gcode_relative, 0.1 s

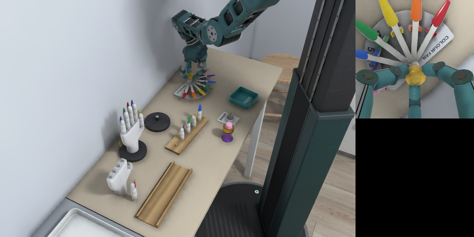R 241 -384 68, 13 -6 -99, 91 -40 14, 24, tips 0 -19 153, 19 11 153, -18 10 152. Base. Camera 395 846 997, -6 -72 -69, -100 8 0

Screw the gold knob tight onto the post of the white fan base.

G91 G1 X0.0 Y0.4 Z0.0 A0.2 B0.0 C-10.5 S9.9
